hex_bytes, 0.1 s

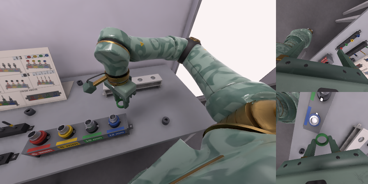R -67 296 233, -5 100 5, -76 -7 64, 41. L -455 197 -126, -1 100 -1, -71 0 70, 110. Base. Head -34 46. Camera 1310, 0 72 70, 100 0 0

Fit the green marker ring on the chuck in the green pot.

9008587A17E27F3801B67800800800800800800000800800800800800
